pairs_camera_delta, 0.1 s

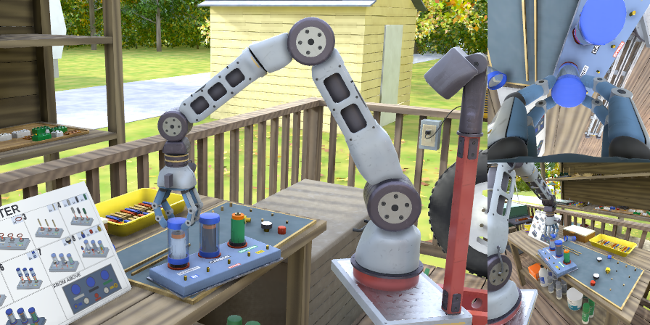R -167 150 1492, -1 97 24, 93 9 -36, 35, tips 19 -25 146, 18 26 146, -18 27 146, -18 -27 146. Base. Camera 670, 1 -97 -24

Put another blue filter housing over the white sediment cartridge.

position x=+0 y=+1 z=+0 grip=-15 thumb thumb_x=+0 thumb_y=+22 thumb_z=-9 index index_x=+2 index_y=-31 index_z=-13 middle middle_x=+2 middle_y=-32 middle_z=-12 ring ring_x=+2 ring_y=+32 ring_z=-13 | base forward=+0 left=+0 turn_left=+0.0
